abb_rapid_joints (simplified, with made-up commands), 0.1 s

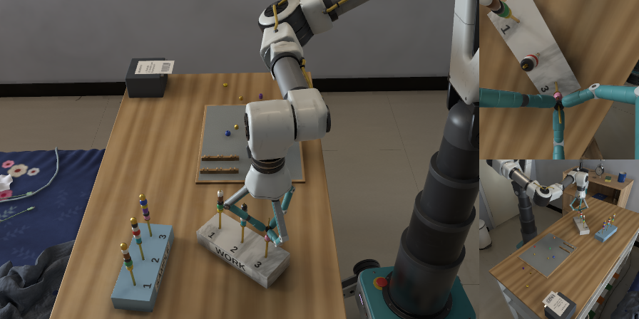R joints 65 6 -87 99 65 -94 -74, 459 149 903, -1 0 -100, -97 26 1, 10, tips 0 -12 167, 9 6 167, -10 5 167. Torso joints 460. Base. Camera 552 836 1729, -4 -75 -66, -100 9 -4
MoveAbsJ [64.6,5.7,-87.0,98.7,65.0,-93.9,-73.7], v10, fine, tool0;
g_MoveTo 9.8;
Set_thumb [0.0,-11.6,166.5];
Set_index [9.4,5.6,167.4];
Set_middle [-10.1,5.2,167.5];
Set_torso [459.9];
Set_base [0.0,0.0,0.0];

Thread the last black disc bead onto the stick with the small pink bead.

MoveAbsJ [64.2,5.7,-87.5,98.2,64.4,-93.3,-74.0], v40, fine, tool0;
g_MoveTo 0.0;
Set_thumb [0.0,-9.8,165.6];
Set_index [7.3,4.3,166.1];
Set_middle [-7.2,4.3,165.8];
